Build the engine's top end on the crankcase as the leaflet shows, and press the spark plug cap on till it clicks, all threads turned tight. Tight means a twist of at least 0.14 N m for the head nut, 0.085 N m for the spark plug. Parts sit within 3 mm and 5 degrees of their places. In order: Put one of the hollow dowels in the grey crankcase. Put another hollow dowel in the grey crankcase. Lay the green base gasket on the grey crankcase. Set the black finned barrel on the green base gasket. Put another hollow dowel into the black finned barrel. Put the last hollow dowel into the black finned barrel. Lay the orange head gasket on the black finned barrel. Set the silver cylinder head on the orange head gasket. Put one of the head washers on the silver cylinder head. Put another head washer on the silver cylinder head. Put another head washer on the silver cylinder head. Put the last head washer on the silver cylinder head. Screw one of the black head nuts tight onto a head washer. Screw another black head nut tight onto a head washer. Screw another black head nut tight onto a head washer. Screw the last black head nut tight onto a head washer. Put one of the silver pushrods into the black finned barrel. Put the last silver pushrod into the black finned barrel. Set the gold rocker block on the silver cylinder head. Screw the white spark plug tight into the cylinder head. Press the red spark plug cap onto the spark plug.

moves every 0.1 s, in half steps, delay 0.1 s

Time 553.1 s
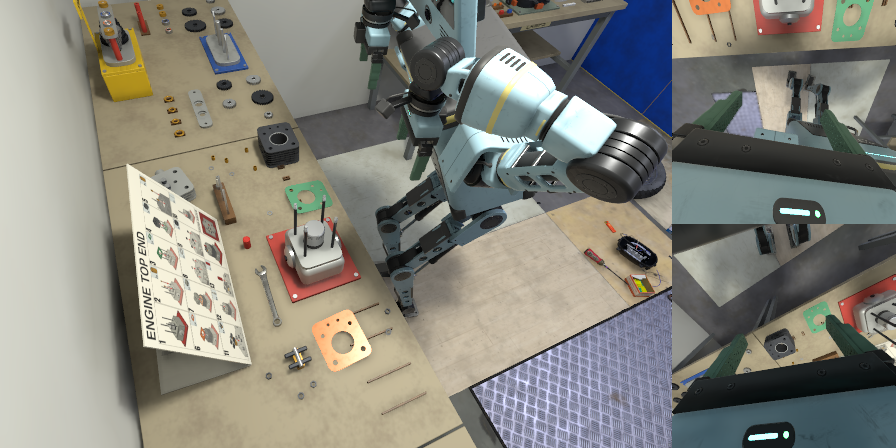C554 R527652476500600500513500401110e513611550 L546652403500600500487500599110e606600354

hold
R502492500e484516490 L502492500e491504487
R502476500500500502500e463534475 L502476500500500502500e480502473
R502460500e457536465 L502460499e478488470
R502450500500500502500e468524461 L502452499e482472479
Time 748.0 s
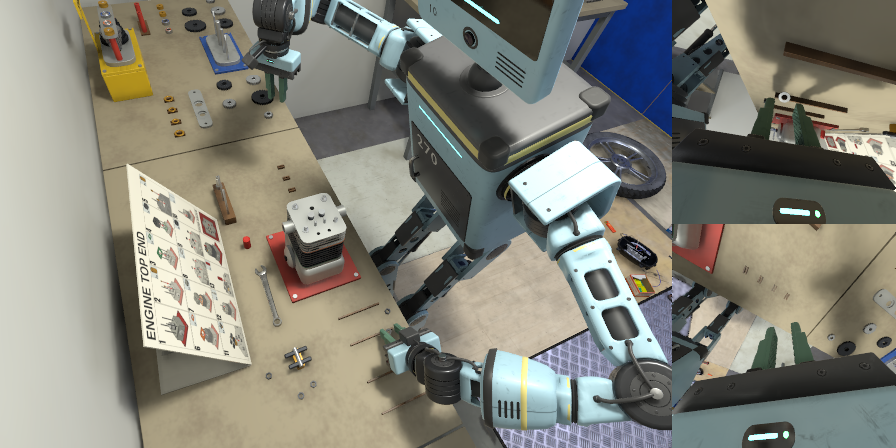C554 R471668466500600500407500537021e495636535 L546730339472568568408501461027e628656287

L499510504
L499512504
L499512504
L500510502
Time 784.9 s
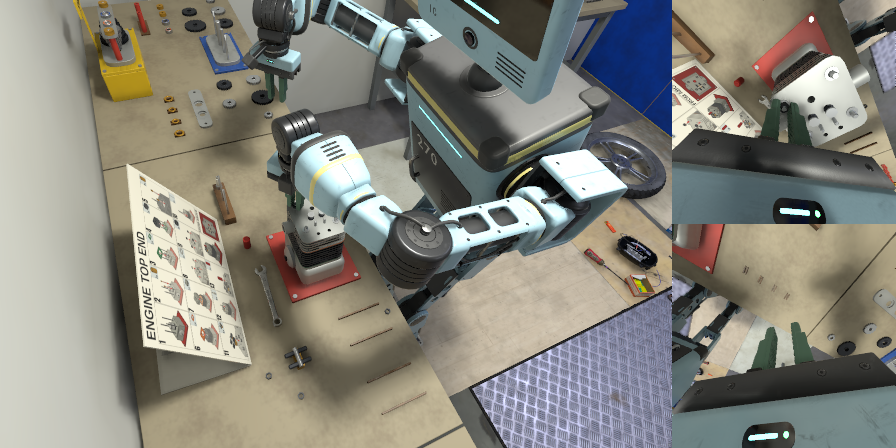C554 R471668466500600500407500537021e495636535 L488684392500600500578500437012e536633333

L500500500500620502500
L500500500500620502500
L500500500500620500500
L500500500500620500500
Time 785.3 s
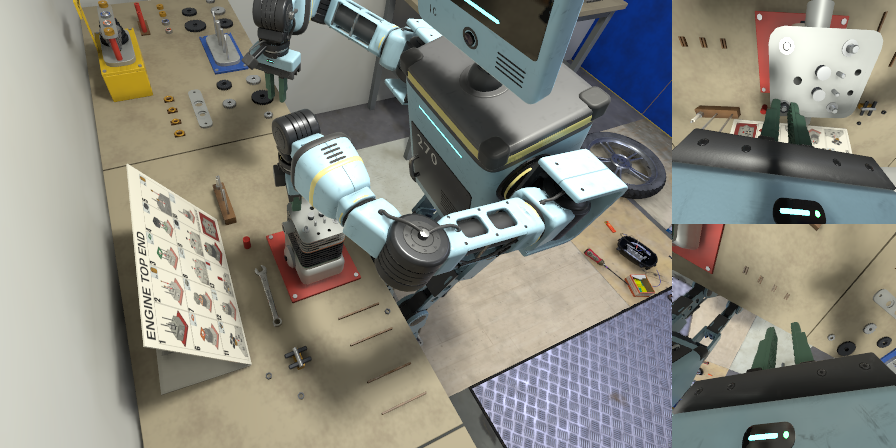C554 R471668466500600500407500537021e495636535 L488684392500600500500500400012e536635333

L500500500500620502500
L500500500500618502500
L500500500500620500500
L500500500500620500500
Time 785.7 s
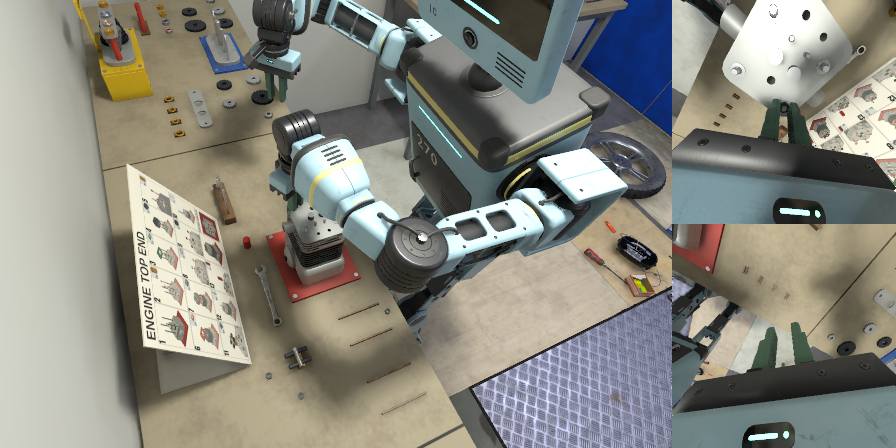C554 R471668466500600500407500537021e495636535 L488684392499600500430500429012e536637332

L500500500500620500500
L500500500500620500500
L500500500500620502500
L500500500500620502500
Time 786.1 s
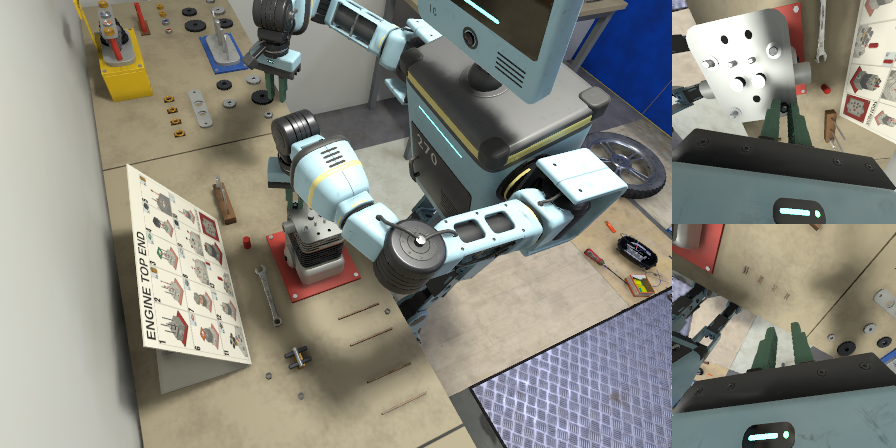C554 R471668466500600500407500537021e495636535 L487684392500600500400500510012e536638333

L500500500500620500500
L500500500500618500500
L500500500500620500500
L500500500500620502500
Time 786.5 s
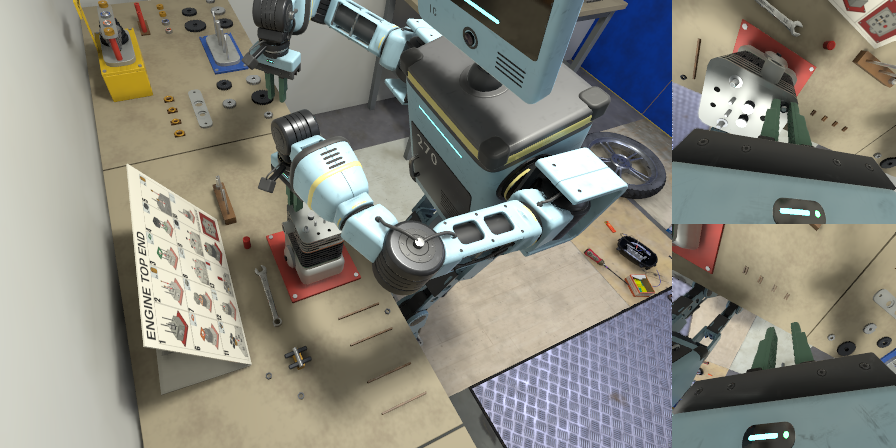C554 R471668466500600500407500537021e495636535 L487685392500600500455500589012e535640333

L500500500500618502500
L500500500500618500500
L500500500500592500500
L500500500500544500500
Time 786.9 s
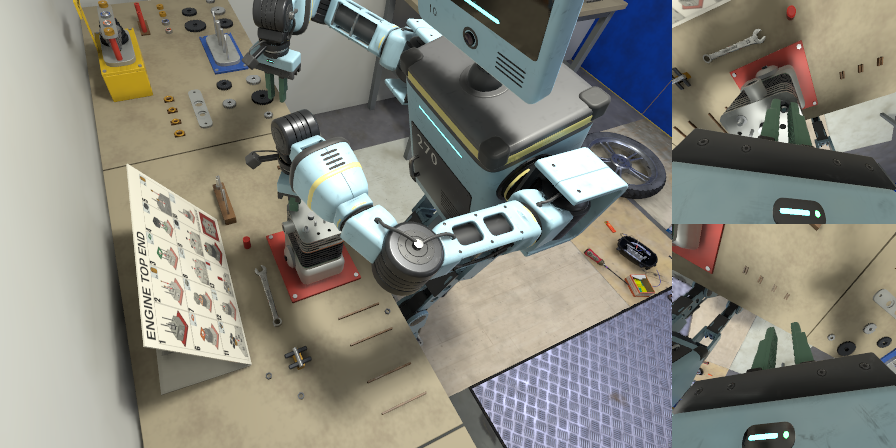C554 R471668466500600500407500537021e495636535 L487685392500600500528500596012e535640333

hold
hold
L500500500500500500510
L500500500500500500508
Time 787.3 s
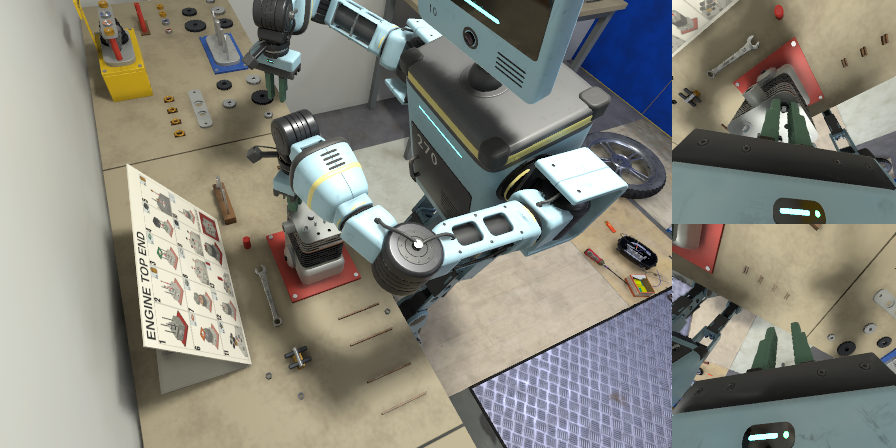C554 R471668466500600500407500537021e495636535 L487685392500600500538500593016e535640333

hold
hold
L500500500500494500500
L500500500500460500500
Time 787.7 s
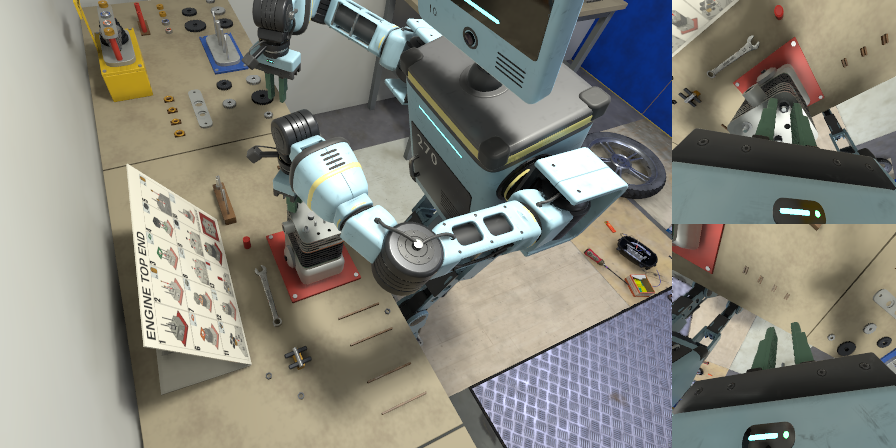C554 R471668466500600500407500537021e495636535 L487685392500600500537500593020e535640333

L500500500500422500500e500490498
L500500500500396500500
L500500498500386500500
L502500500500382498500
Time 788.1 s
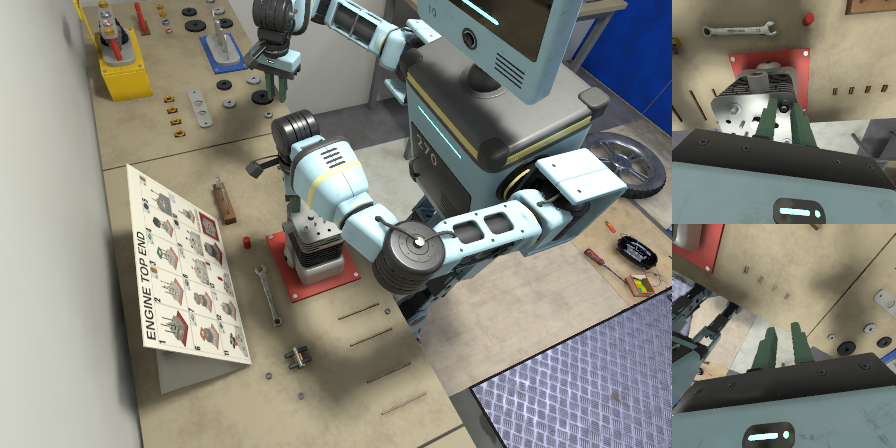C554 R471668466500600500407500537021e495637534 L487685392500600500478500598020e535639333

L500500500500380498500
L500500500500380500500
L500500500500382500500
L500500500502380500500
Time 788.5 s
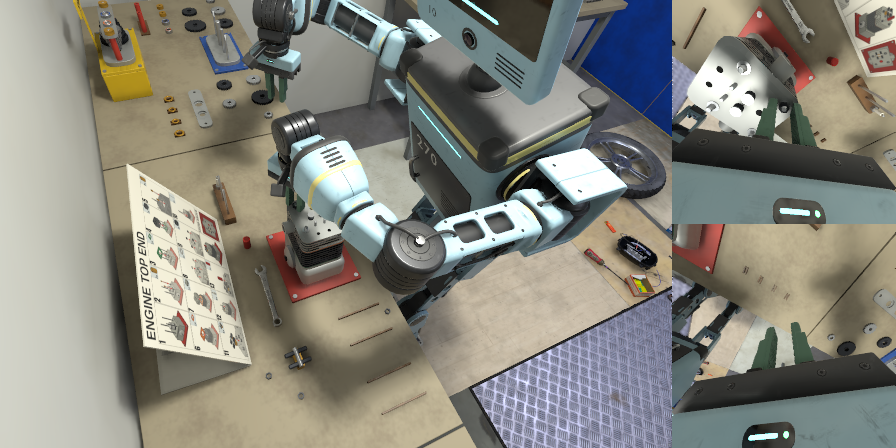C554 R471668466500600500407500537021e495637534 L488685392500600500406500535020e535638332

L500500500502380500500
L500500500500380498500
L500500500500380498500
L500500500500382500500
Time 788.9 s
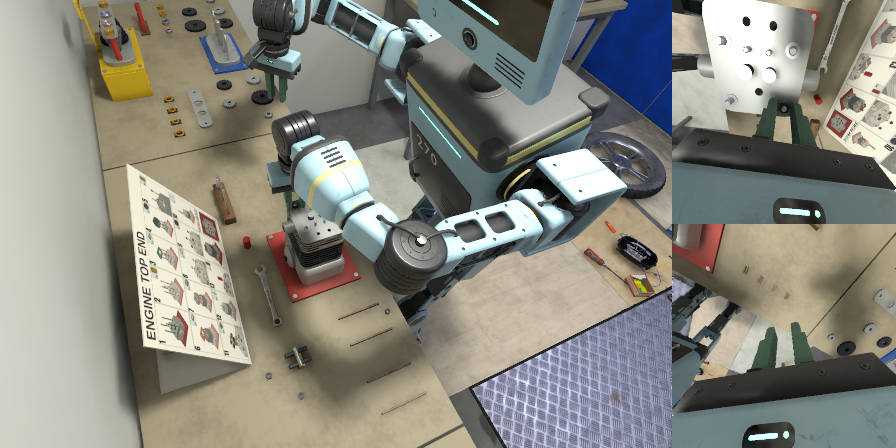C554 R471668466500600500407500537021e495637534 L487685392500600501414500449020e536638332

L500500500500380500500e502486500
L500500500500380498500
L500500500500380498500
L500500500500380500500
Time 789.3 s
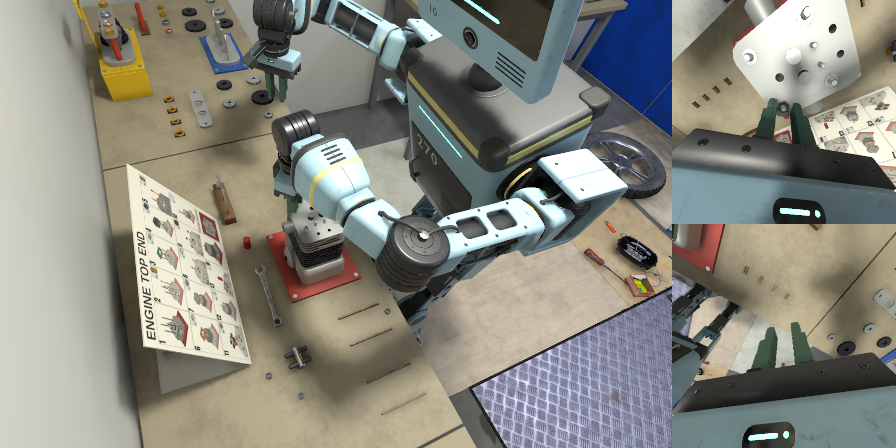C554 R471668466500600500407500537021e495636535 L488685392500600500485500401020e536635332

L500498502500380500500
L500500500500380500500
L500500500500382498500
L500500500500380498500
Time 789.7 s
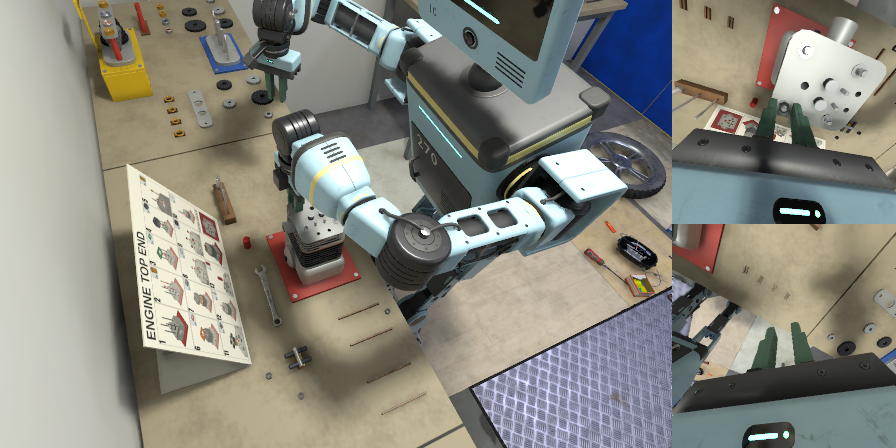C554 R471668466500600500407500537021e495636535 L487685392500600500567500426020e536634333

L500500500500380500500
L500500500500382500500
L500500500500390500480
L500500500500430500500e502488500
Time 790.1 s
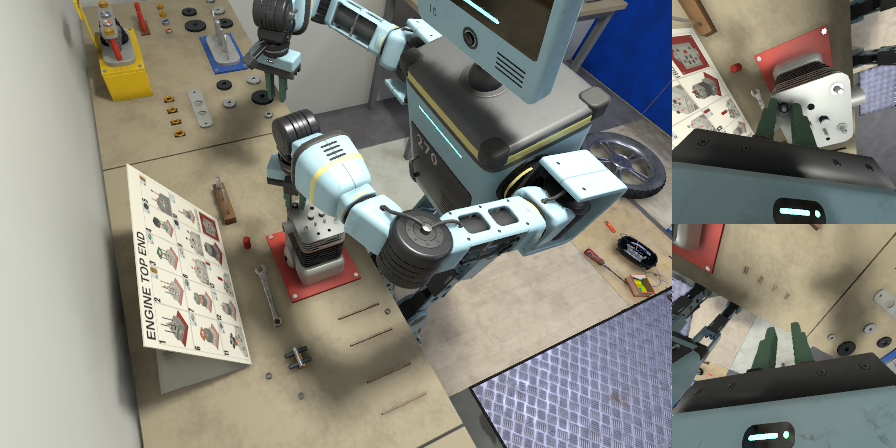C554 R471668466500600500407500537021e495636535 L487685392500600500600500503015e536632333

hold
L500500500502496500500
L500500500500506500500
L500500500500540500500
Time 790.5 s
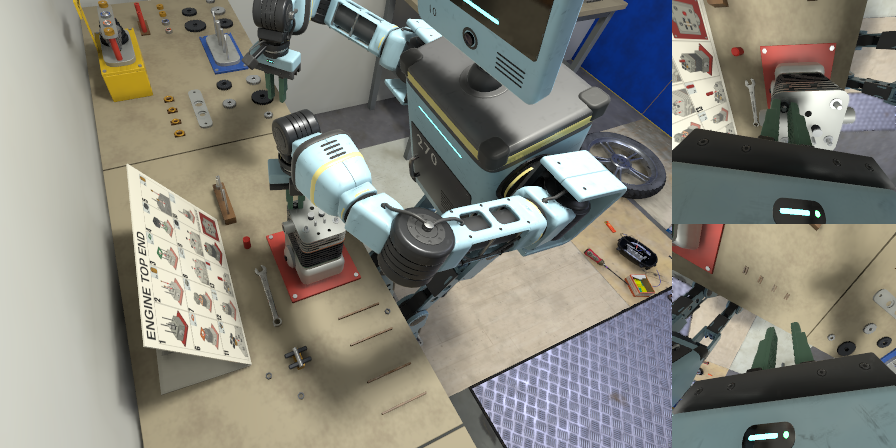C554 R471668466500600500407500537021e495636535 L487685392499600500599501513012e536631333

L500500500500578500500
L500500500500602500500
L500500500500614500500
L500500500500618502500
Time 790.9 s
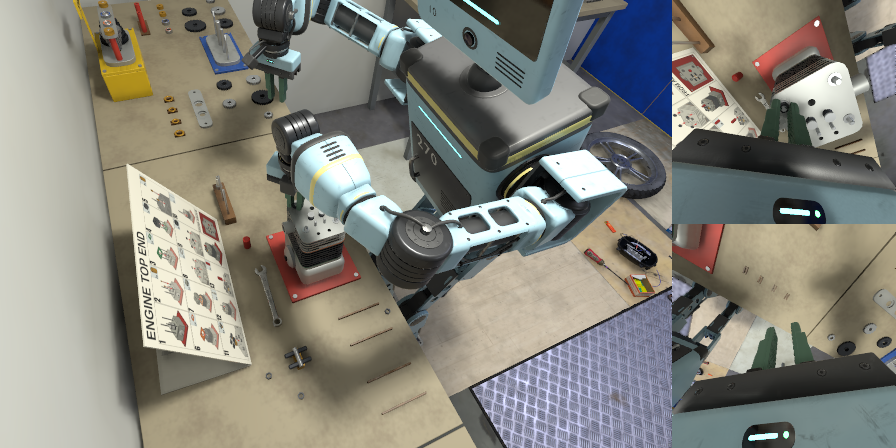C554 R471668466500600500407500537021e495636535 L487685392500600500584500446012e536633333

L500500500500620502500
L500500500500620502500
L500500500500620502500
L500500500500620502500
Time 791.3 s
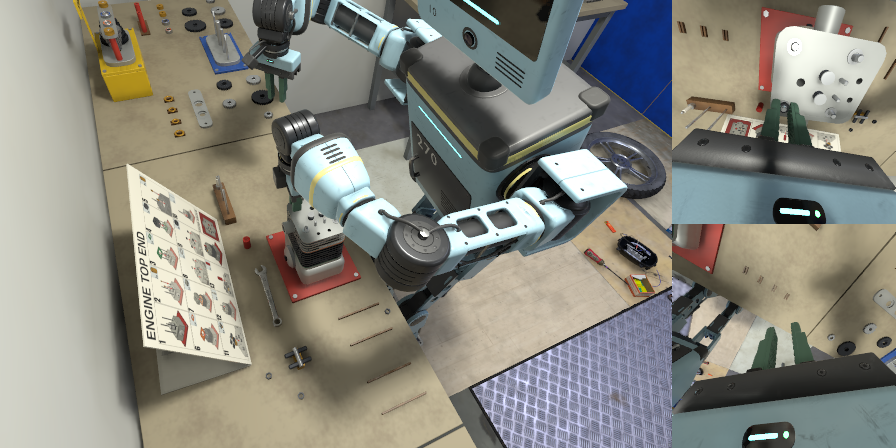C554 R471668466500600500407500537021e495636535 L487685392499600500511500401012e536635332

L500500500500620500500
L500500500500620500500
L500500500500620500500
L500500500500620502500
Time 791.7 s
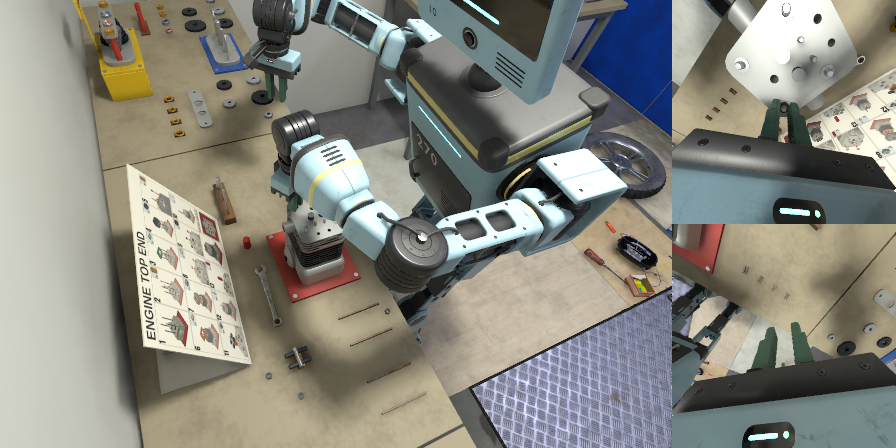C554 R471668466500600500407500537021e495636535 L487685392500600500430500429012e536637332

L500500500500620502500
L500500500500620500500
L500500500500620500500
L500500500500620502500
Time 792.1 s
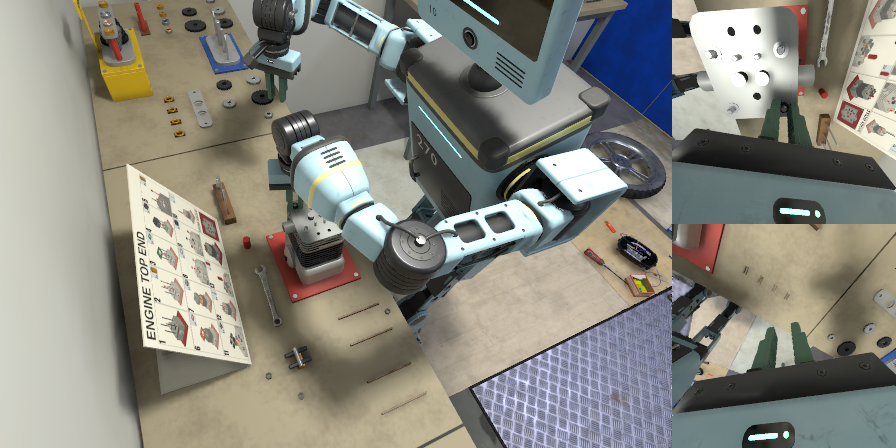C554 R471668466500600500407500537021e495636535 L487685392500600500400500510012e536639332

L500500500500618502500
L500500500500620500500
L500500500500620500500
L500500500500620502500
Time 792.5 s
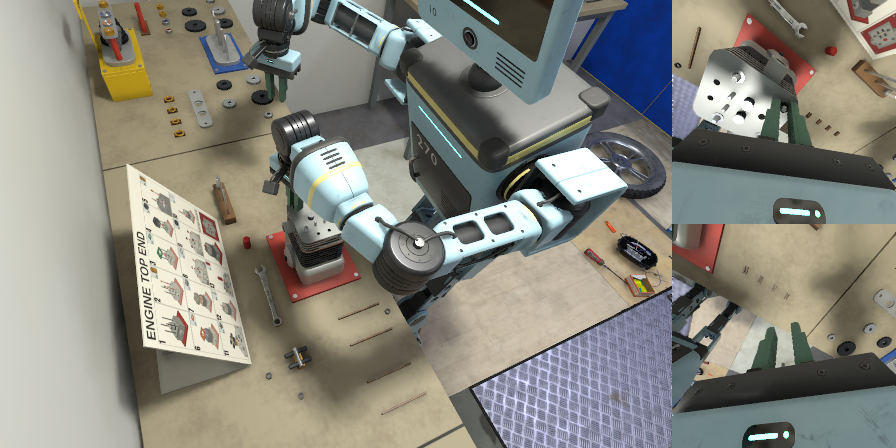C554 R471668466500600500407500537021e495636535 L487685392500600500445500583012e535640333

L500500500500620502500
L500500500500618502500
L500500500500610500500
L500500500500570500500
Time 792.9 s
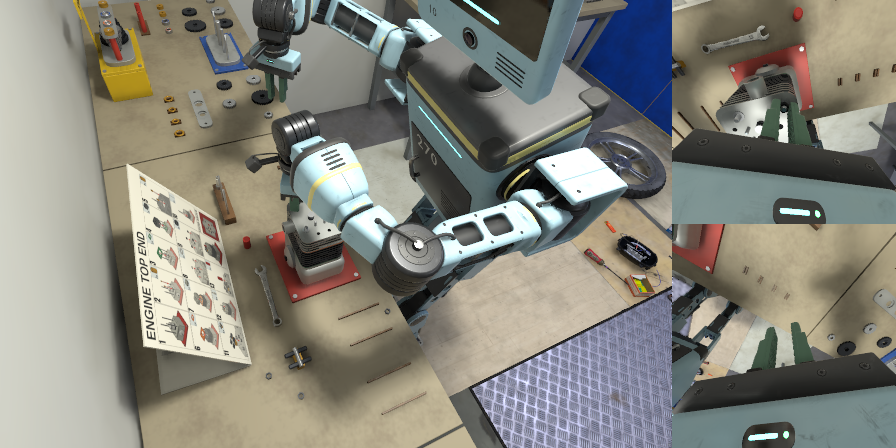C554 R471668466500600500407500537021e495636535 L487685392500600500527500596012e535641333

hold
hold
hold
L500500500500500500510
L500500500500500500508
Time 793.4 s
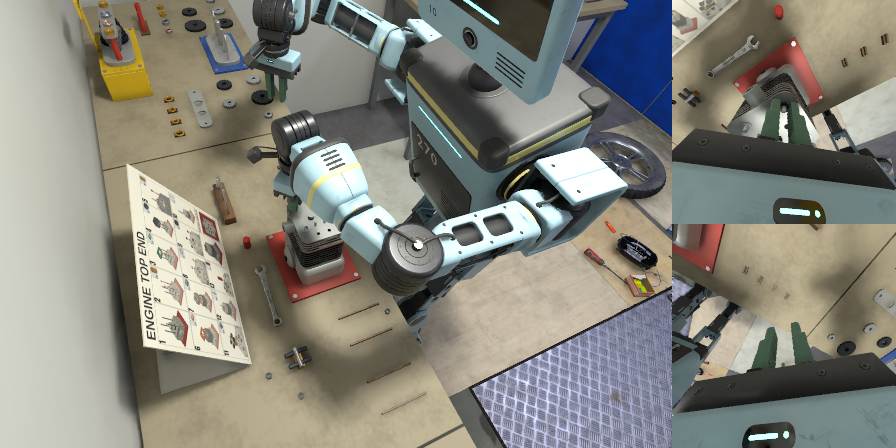C554 R471668466500600500407500537021e495636535 L487685392500600500538500593012e535641333

hold
hold
L500500500500478500500
L500500500500440500500
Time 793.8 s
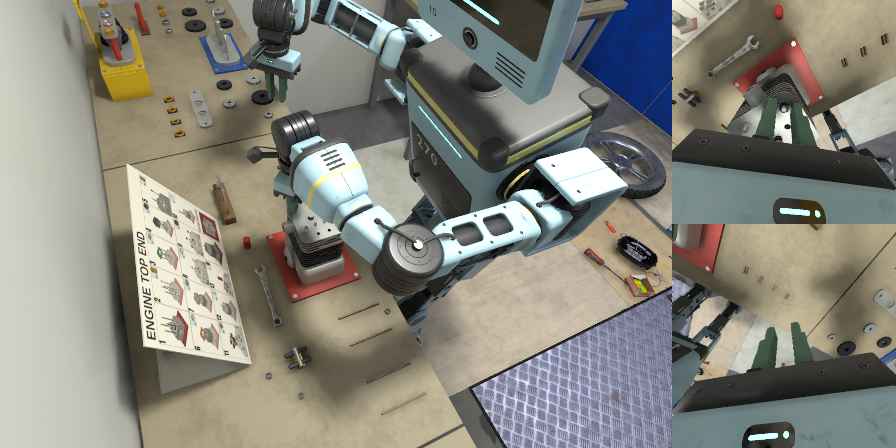C554 R471668466500600500407500537021e495636535 L487685392500600500536500593020e535641333

L500500500500408500500e500490498
L500500500500392500500
L500500500500384498500
L500500500500380498500
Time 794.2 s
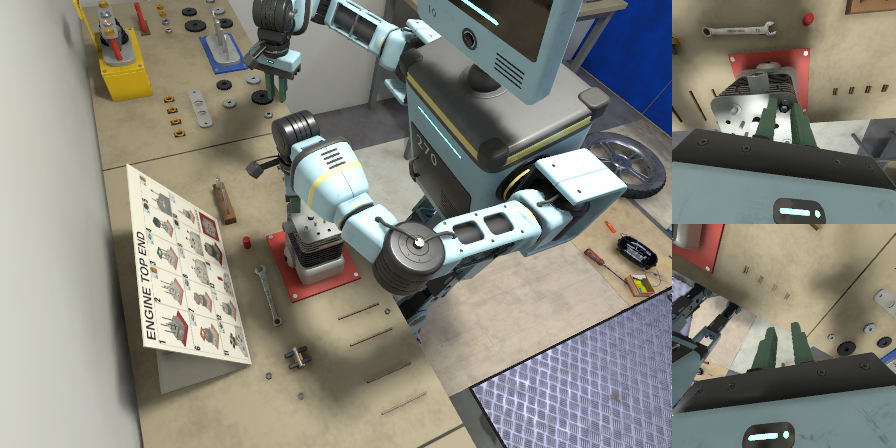C554 R471668466500600500407500537021e495637534 L487685392500600500468500595020e535639332

L500500500500380500500
L500500500500380500500
L500500500500380500500
L500500500502382499500
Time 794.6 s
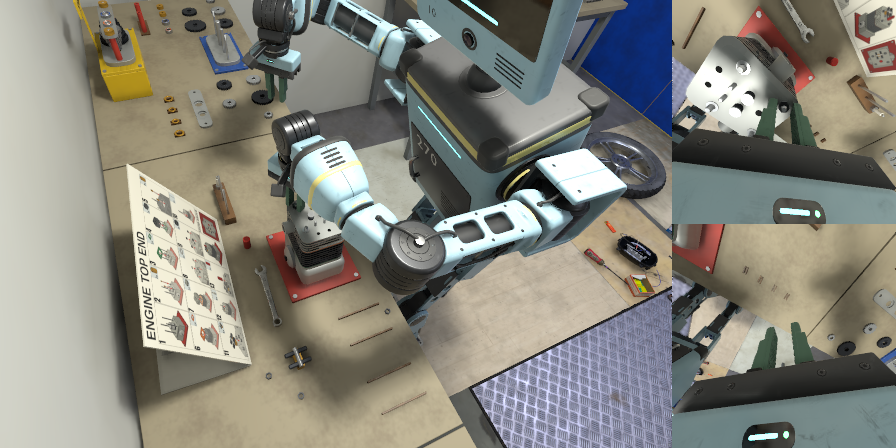C554 R471668466500600500407500537021e495637534 L487685392500600500406500535020e535638333

L500500500502382499500
L500500500500380500500
L500500500498380500500
L500500500500380500500
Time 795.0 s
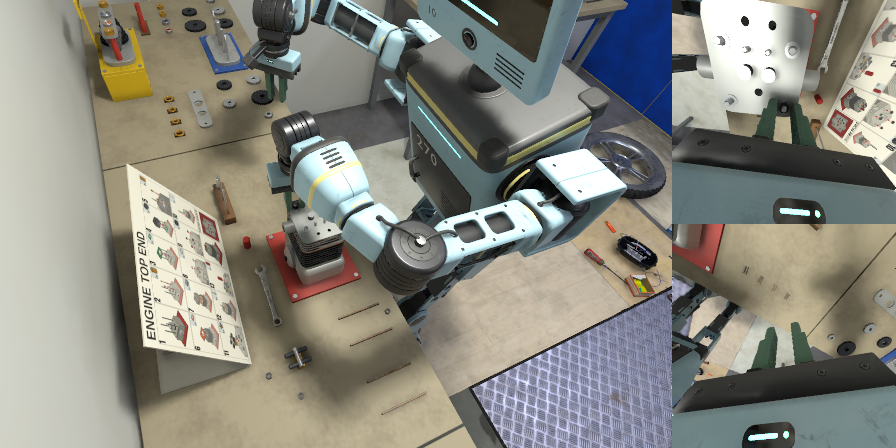C554 R471668466500600500407500537021e495637534 L487685392500600500414500449020e536638332

L500500500502380500500e502488499
L500500500500380498500
L500500500500380498500
L500500500500380498500
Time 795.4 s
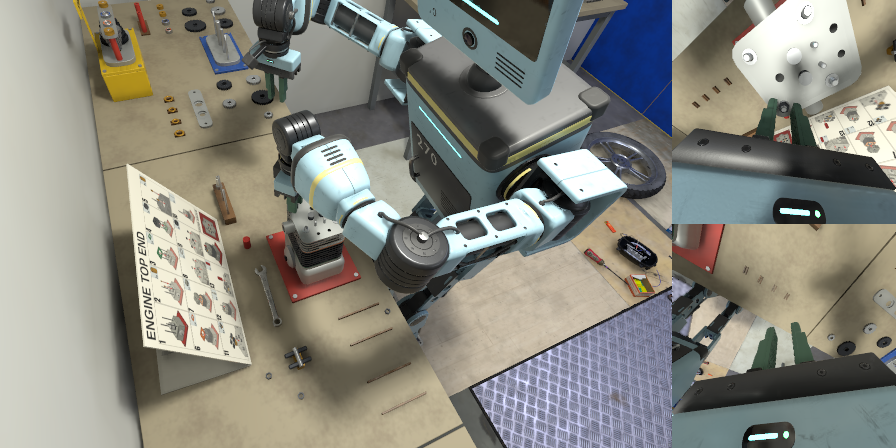C554 R471668466500600500407500537021e495636535 L487685392499600500474500403020e536636332

L500498500500380500500
L500500500500380500500
L500500500500382500500
L500500500500380498500
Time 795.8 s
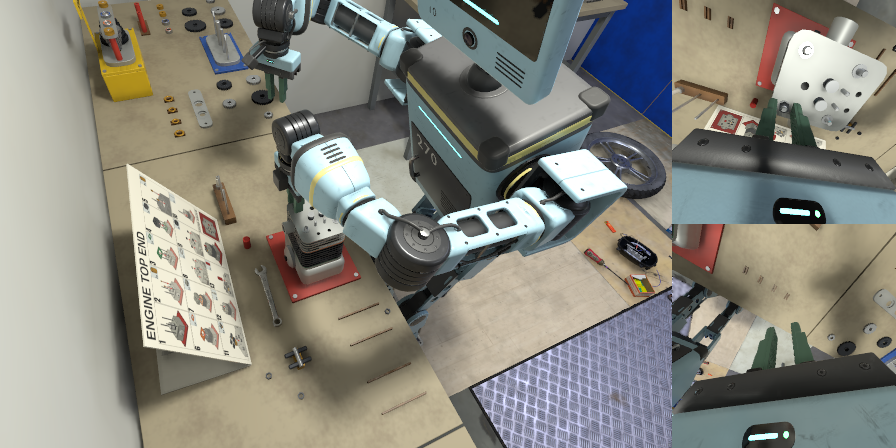C554 R471668466500600500407500537021e495637535 L487685392499600500567500426020e536634332

L500500500500382498500
L500500500500382500500e502484500
L500500500500408500480
L502500500500454500500
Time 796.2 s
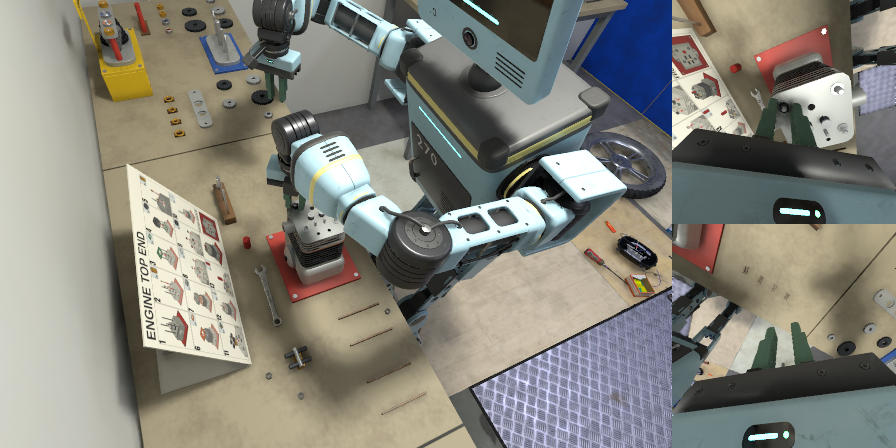C554 R471668466500600500407500537021e495637534 L487685392499600500600501503020e536632333

hold
hold
L500498500500522500500
L500498500500560500500
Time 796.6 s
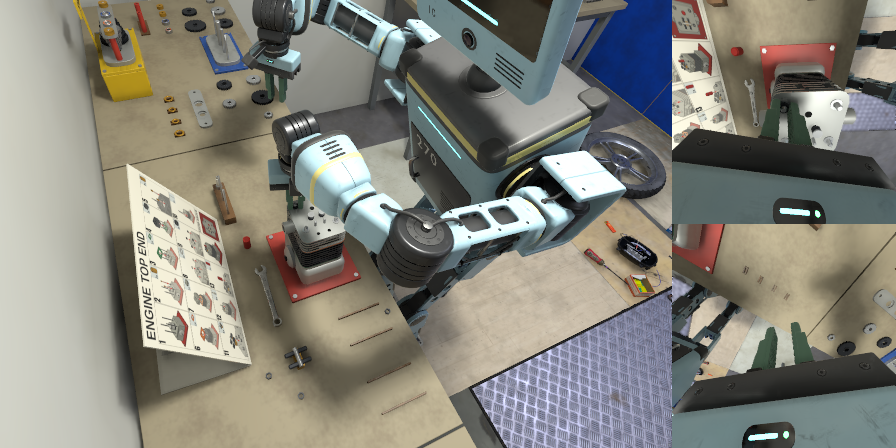C554 R471668466500600500407500537021e495637534 L487685392500600500599501514012e536631333

L500498500500592500500
L500500500500608500500
L500500500500616500500
L500500500500620502500
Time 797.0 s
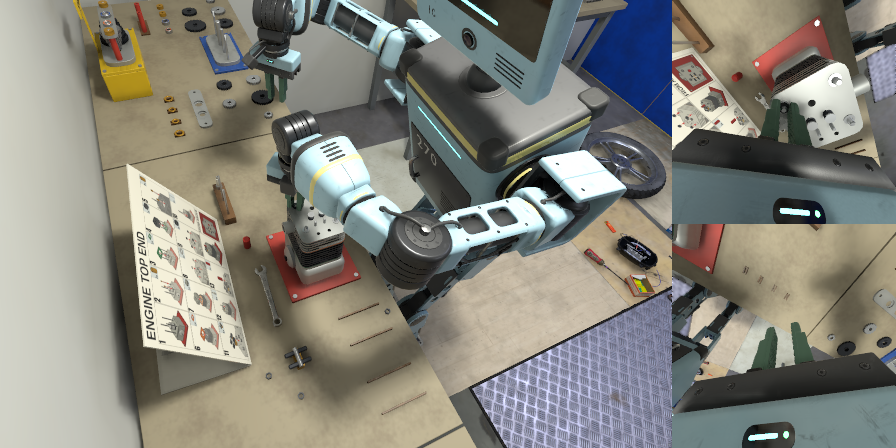C554 R471668466500600500407500537021e495637534 L488685392500600500584500446012e536634333

L500500500500620502500
L500500500500620502500
L500500500500620500500
L500500500500620500500
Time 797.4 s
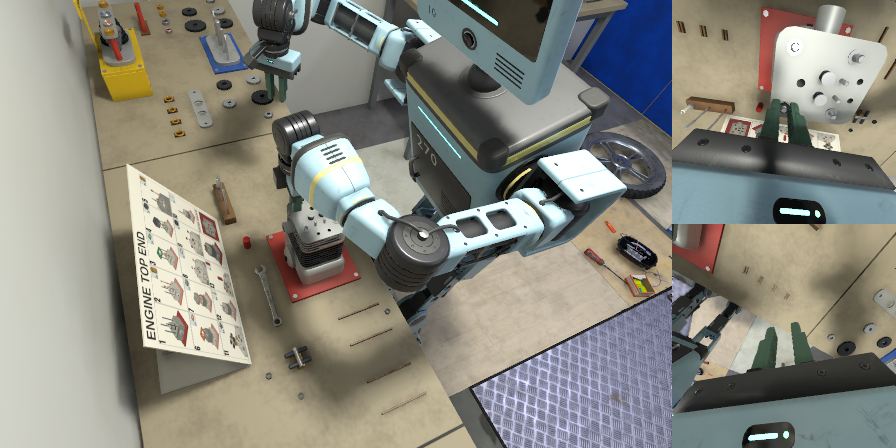C554 R471668466500600500407500537021e495637534 L488685392499600500511500401012e536636332

L500500500500620500500
L500500500500620502500
L500500500500620502500
L500500500500620500500
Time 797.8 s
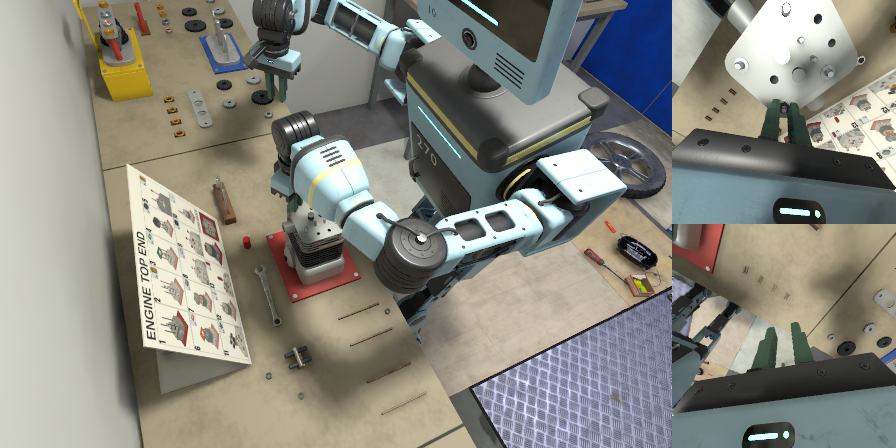C554 R471668466500600500407500537021e495637534 L488685392500600500438500421012e536637332

L500500500500620500500
L500500500500620500500
L500500500500620502500
L500500500500620502500
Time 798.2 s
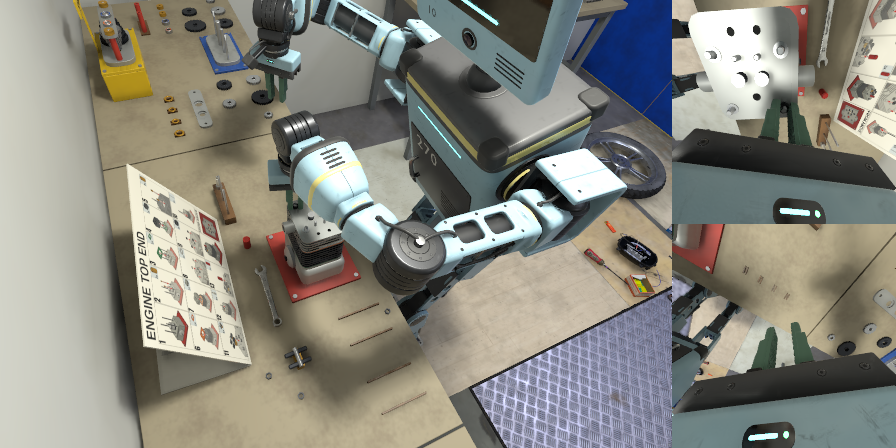C554 R471668466500600500407500537021e495637534 L487685392500600500400500510012e535639332

L500500500500620500500
L502500500500620500500
L502500500500620500500
L502500500500620500500
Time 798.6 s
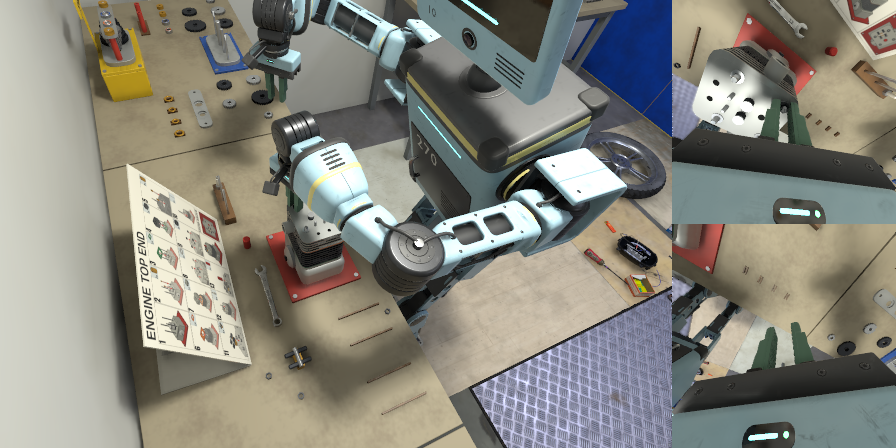C554 R471668466500600500407500537021e495637534 L487685392500600500445500583012e535640332

L502500500500602500500
L500500500500454500500
hold
hold
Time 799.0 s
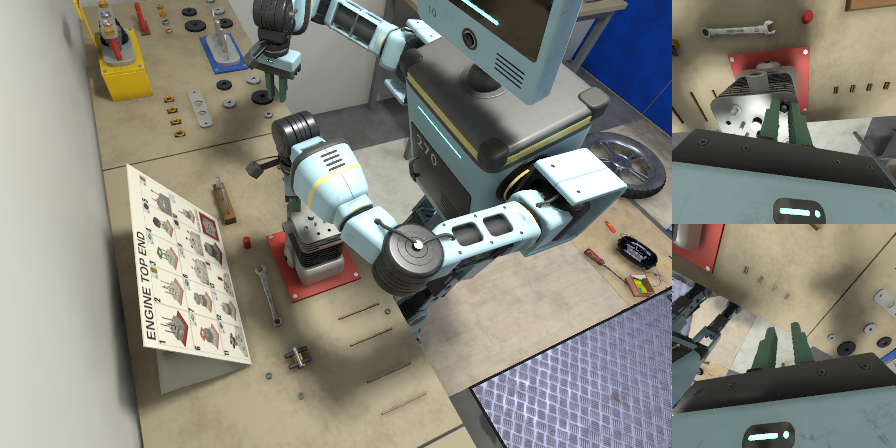C554 R471668466500600500407500537021e495637534 L488685392500600500469500595013e535640333

hold
hold
L500500500500530500500
L500500500500558500500
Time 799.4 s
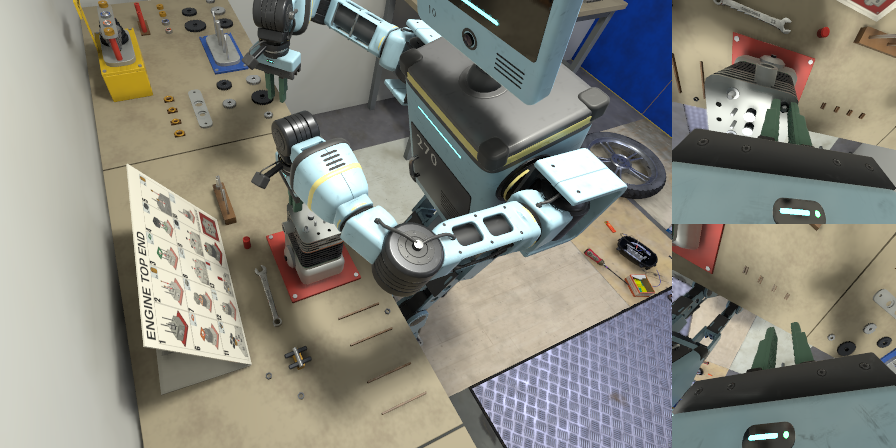C554 R471668466500600500407500537021e495637534 L488685392500600500458500591012e535640333

L500500500500568500500
L500500500500562502500
L500500500500540502500
L500500500500516500500
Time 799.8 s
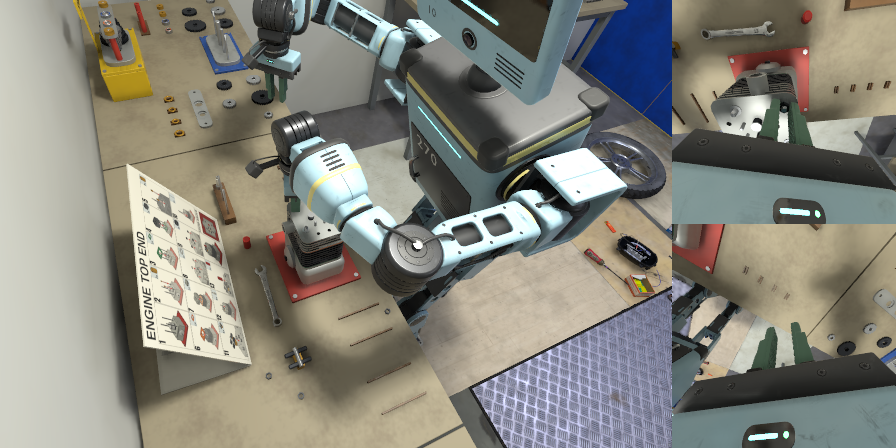C554 R471668466500600500407500537021e495637534 L487685392500600500501500600014e535641332

hold
hold
L500500500500500500510
L500500500500500500503
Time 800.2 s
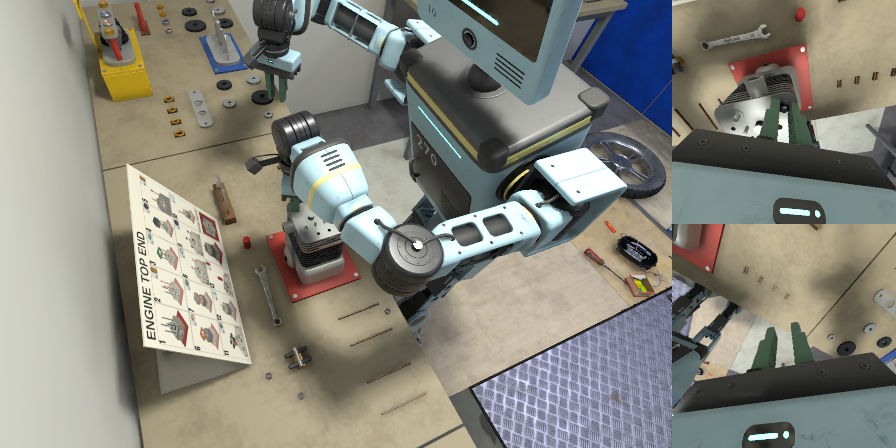C554 R471668466500600500407500537021e495637534 L487685392500600500504500600014e535641333

hold
hold
hold
hold
L500482500
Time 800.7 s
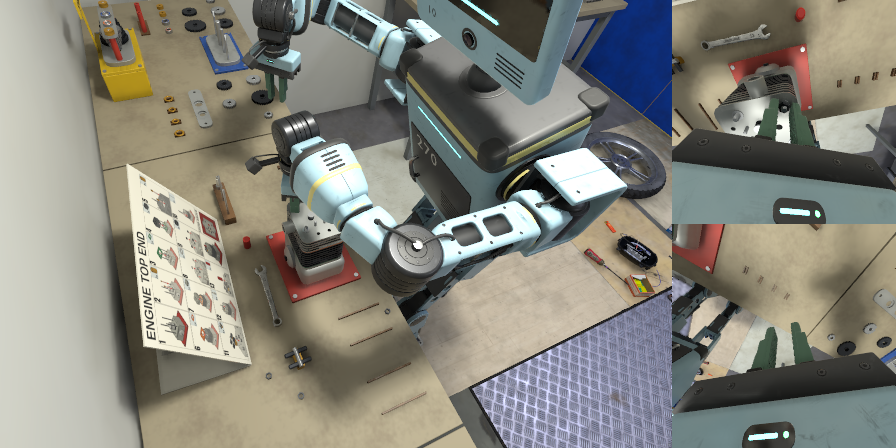C554 R471668466500600500407500537021e495637534 L487685392500600500504500600017e535641333

L500464498500498500500
L500454492500484500500
L501462480500466500510
L504484450500444500500
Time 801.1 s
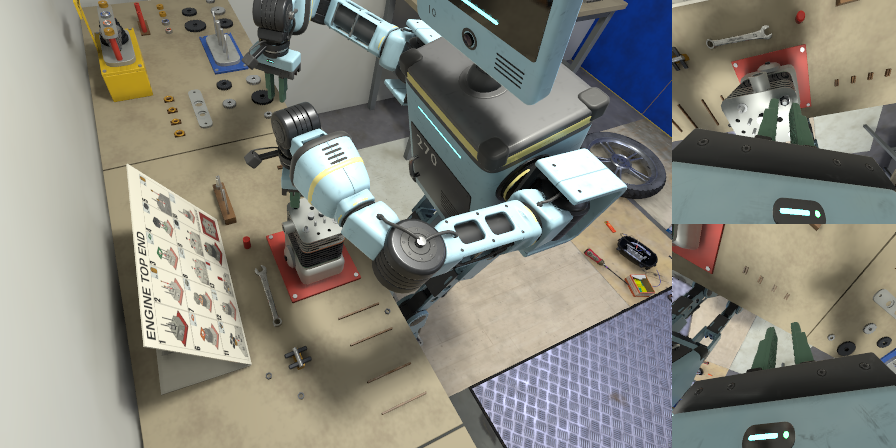C554 R471668466500600500407500537021e495637535 L488678391500600500496500600017e536636332

L507510419500426500500
L509534395500416498500
L507548384500414498500
L508558381500416500500
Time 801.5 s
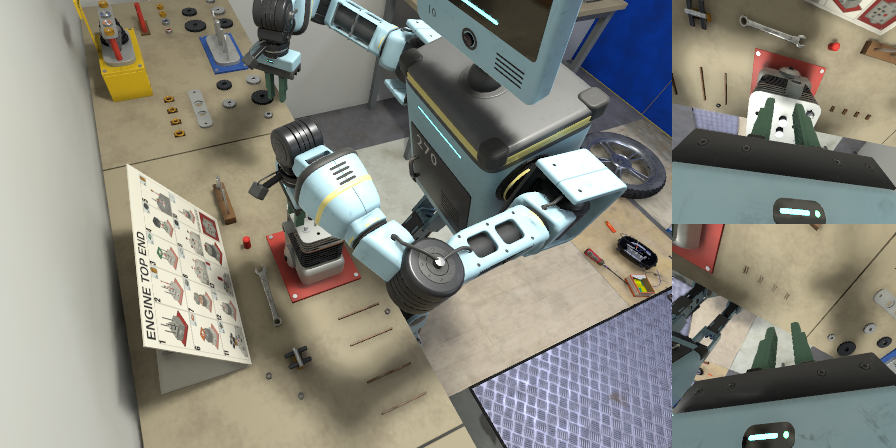C554 R471668466500600500407500537021e495637535 L489681373500600500444500583027e545640317

L510562381500420500500
L510564383500422500500
L510566383500424500500e556526448
L509568385500424500500
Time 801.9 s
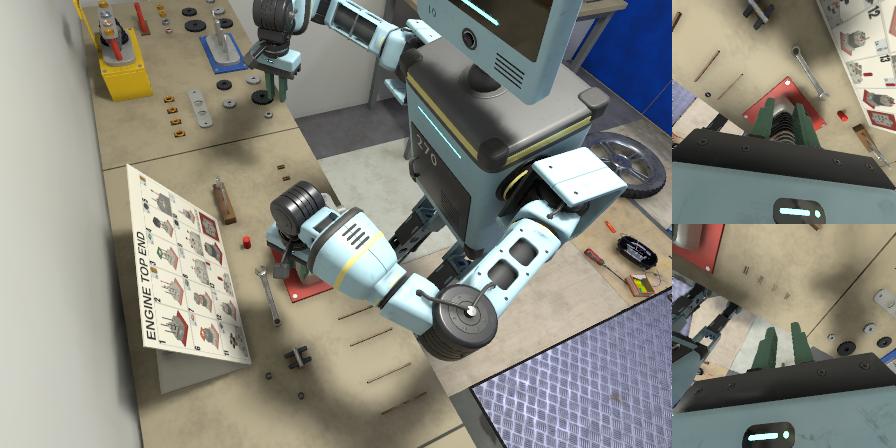C554 R471668466500600500407500537021e495637535 L491695348500600501407499537027e557647304

L509570385498424500500
L509572387498424500500
L509572387500422500500
L509570393500422500500
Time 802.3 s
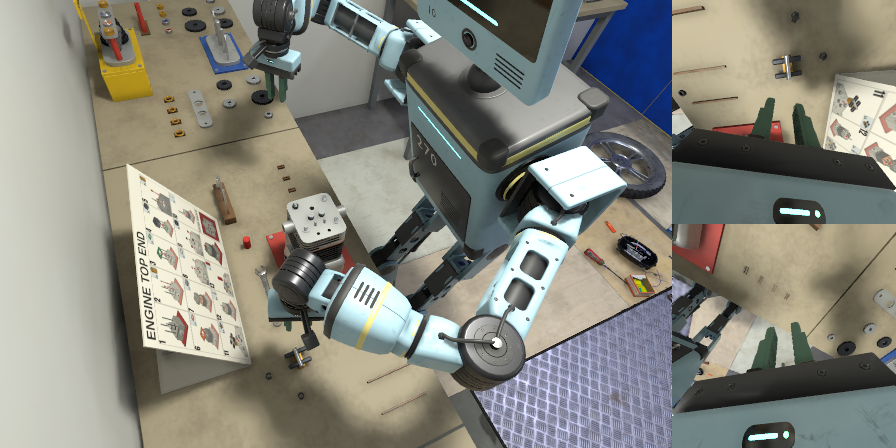C554 R471668466500600500407500537021e495637534 L493710323500600500402500480027e567654297

L509564403500426500500
L507556421500434500500
L504546439500442500500
L503534464498456500500
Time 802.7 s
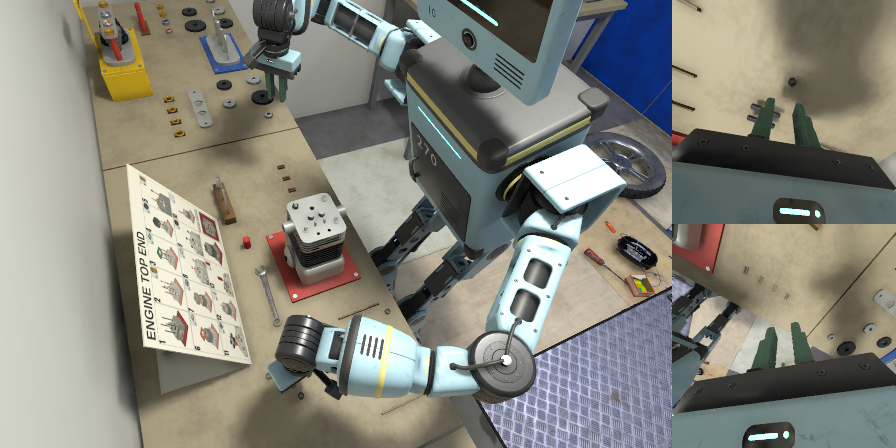C554 R471668465500600500407500537021e495637534 L495722305500600501422501437027e571658296

L500526482498468501500
L501524494500484502500
L500522498
L500514500500500500500
